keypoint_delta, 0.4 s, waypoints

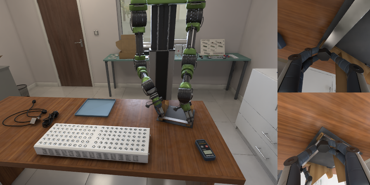R 145 647 926, 30 95 10, -32 0 95, 28, tips 0 -26 145, 12 19 147, -12 19 147. L 332 650 851, 31 94 -13, -4 15 99, 27, tips 0 25 145, 12 -20 148, -12 -19 148. Base. Camera 704, -1 45 89, 100 3 0

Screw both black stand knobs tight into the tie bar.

R509500484509500535447500529t500495500i500510499m500510499 L495500480475503546537497534t500505500i500491499m500489499 B500500500
